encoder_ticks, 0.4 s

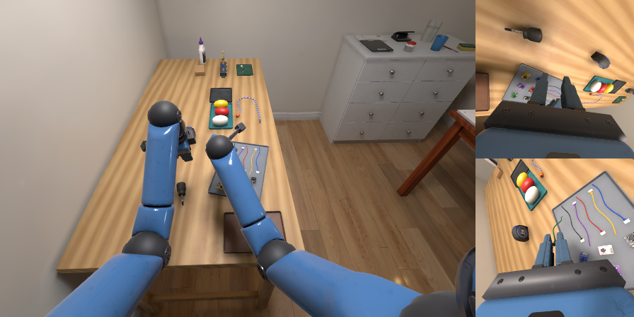R joints -19 32 88 -21 -75 -121, 735 -75 129, 74 -12 -66, -50 -76 -42, 11. L joints -15 43 88 1 -109 -71, 679 53 171, 35 -11 -93, 94 7 34, 28. Torso joints 580. Camera 110 -14 707, 69 -13 -72, -18 -98 0
1834,2408,3044,1808,1194,671,11,1878,2532,3046,2056,810,1235,28,580

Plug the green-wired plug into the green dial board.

1931,2430,3107,2145,1093,1027,8,1818,2507,3175,1918,810,832,28,580
